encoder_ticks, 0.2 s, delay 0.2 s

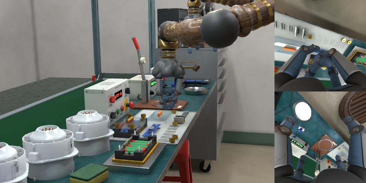R joints 64 89 -84 112 91 -96 -42, 622 -349 275, 0 0 -100, 0 100 0, 195, tips 0 -110 179, 109 0 179, 0 109 179, -109 0 179. L joints 51 75 -96 111 71 -95 37, 618 233 102, -1 11 -99, -91 41 6, 0, tips 0 -14 154, 15 0 179, 0 25 113, -15 0 179. Torso joints 291. Base. Camera 272 1627 426, 32 -93 -18, -95 -32 -3
2779,3059,1097,3327,3086,952,1572,195,0,-110,179,109,0,179,0,109,179,-109,0,179,2623,2905,951,3315,2861,965,2467,0,0,-14,154,15,0,179,0,25,113,-15,0,179,291,0,0,2048

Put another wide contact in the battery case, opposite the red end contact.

2779,3058,1097,3327,3085,953,1572,195,0,-110,179,109,0,179,0,109,179,-109,0,179,2512,2866,968,3314,2835,917,2768,0,0,-16,153,15,0,179,0,26,112,-15,0,178,291,0,0,2048
